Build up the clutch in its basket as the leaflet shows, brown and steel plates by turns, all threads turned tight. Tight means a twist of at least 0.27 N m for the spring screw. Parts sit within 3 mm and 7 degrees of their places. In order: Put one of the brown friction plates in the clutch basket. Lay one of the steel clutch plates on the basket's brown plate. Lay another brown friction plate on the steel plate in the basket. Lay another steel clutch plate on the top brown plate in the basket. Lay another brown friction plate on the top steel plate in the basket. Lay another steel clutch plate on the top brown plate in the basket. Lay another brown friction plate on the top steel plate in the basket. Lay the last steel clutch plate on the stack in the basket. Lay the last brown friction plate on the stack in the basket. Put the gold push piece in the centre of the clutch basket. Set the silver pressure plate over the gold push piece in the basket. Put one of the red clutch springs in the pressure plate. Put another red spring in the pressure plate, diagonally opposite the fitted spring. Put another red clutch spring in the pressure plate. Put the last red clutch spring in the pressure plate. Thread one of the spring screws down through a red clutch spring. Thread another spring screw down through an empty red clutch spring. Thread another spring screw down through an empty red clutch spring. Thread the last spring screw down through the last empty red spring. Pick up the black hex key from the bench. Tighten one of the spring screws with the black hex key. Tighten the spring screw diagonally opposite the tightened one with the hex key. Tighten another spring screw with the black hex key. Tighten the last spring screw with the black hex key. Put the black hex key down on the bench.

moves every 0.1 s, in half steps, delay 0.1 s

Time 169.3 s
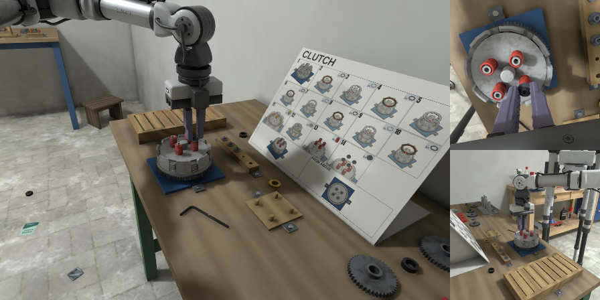C531 R485577384501600501579499561015e398509411

R500500500500450500500
hold
R500500500
R500500500500500500500
hold
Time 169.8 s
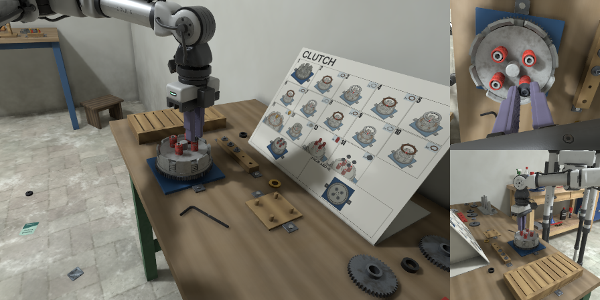C531 R485577384500600501564499577015e399508411

hold
R500500500500500500485
hold
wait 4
R500500500500508500500
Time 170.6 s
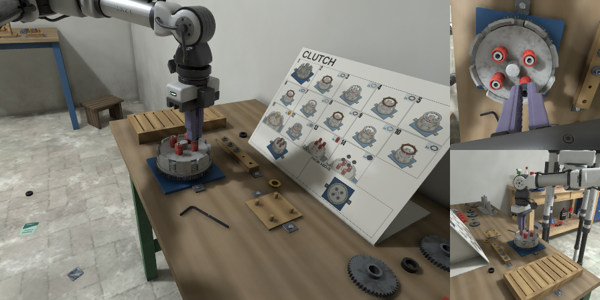C531 R485577384500600501564499577009e399508411

R500500500500546500500e498504501
R500500500500588500500
R500500500500612500500e501514502
R500500500500618500500
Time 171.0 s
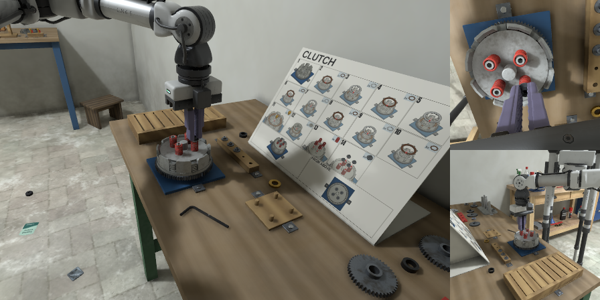C531 R485577384501600501593499538009e398510411

R500500500500618500500e501516502
R500500500500618500500
R500500500500618500500e498510501
R500500500500620500500
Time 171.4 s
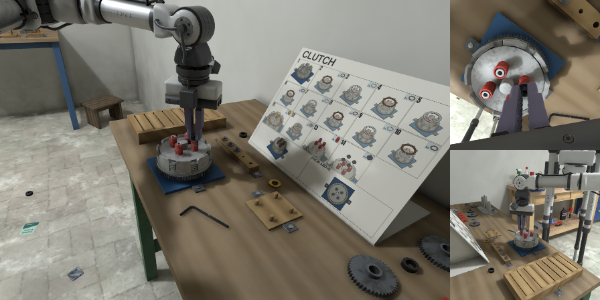C531 R486577384501600501591499459009e398513411

R500500500500620500500e498510501
R500500500500620500500
R500500500501618502500e499510503
R498500501501618502500
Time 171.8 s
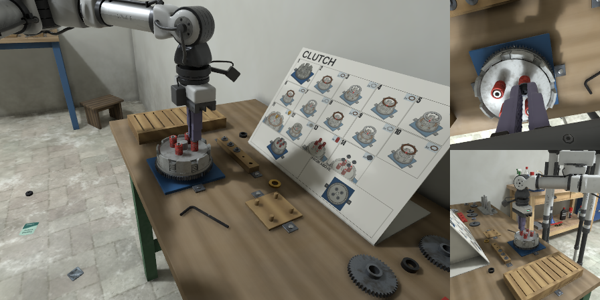C531 R486577384501600500531500405009e398516412

R498500501500618500500e498508501
R498500501500618500500
R498500501500620500500e498508501
R498500501500620500500
